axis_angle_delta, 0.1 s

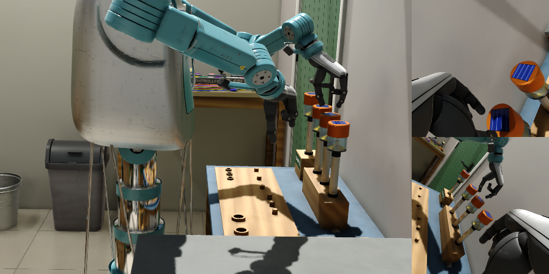R 346 -288 1063, 15 20 -97, 59 76 26, 46, tips 15 5 124, 15 88 126, 6 43 74. L 520 14 1066, 2 -1 -100, -91 41 -2, 17, tips 15 -24 124, 15 -70 125, 6 -44 74. Base. Camera 134 -1652 1404, 3 97 -26, 100 -2 3

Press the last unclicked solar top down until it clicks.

right position: 0.0 0.0 0.0; gripper: 4.6; thumb: 0.0 0.1 0.0; index: 0.0 -0.1 0.0; middle: 0.0 0.0 0.0
left position: 0.0 4.0 0.4; rotation: -0.17 -0.48 0.86 0.8; gripper: 1.9; thumb: 0.0 0.1 0.0; index: 0.0 -0.1 0.0; middle: 0.0 0.0 0.0
base: 0.0 0.0 0.0
